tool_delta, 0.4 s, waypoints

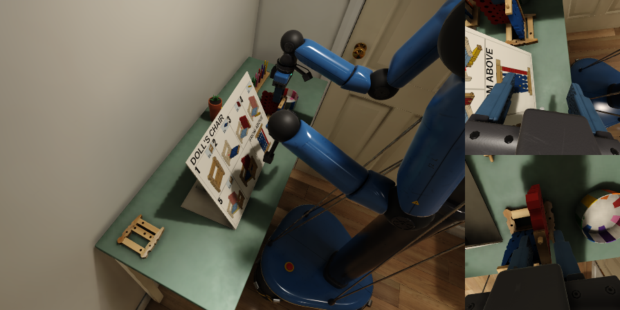R 222 665 823, 0 100 0, 42 0 91, 32. L 204 613 573, 25 76 59, 78 21 -60, 74. Base. Camera 784, 5 79 62, 100 -6 0

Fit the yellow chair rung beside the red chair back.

R533501451503512502500 L500500500500500500500 B500500500
